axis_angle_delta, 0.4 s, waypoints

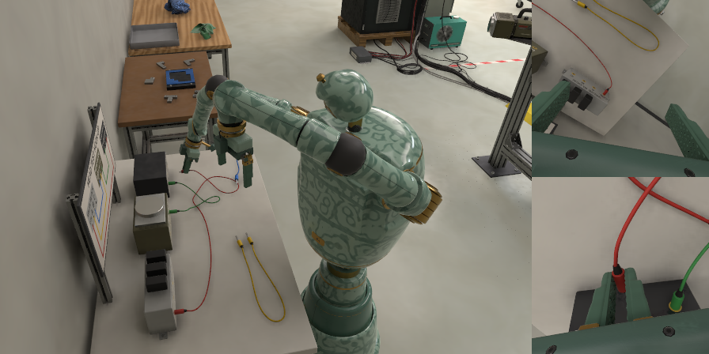R 257 -714 58, 32 -11 -94, 30 95 0, 12. L 406 -71 497, 0 0 -100, 0 100 0, 110. Base. Camera 886 718 1180, -47 -64 -61, -80 59 0

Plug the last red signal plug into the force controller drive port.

right position: 0.5 -3.3 -0.1; rotation: -0.08 -0.03 -1.00 6.3; gripper: 0.0
left position: 0.0 0.0 0.0
base: 0.0 0.0 0.0
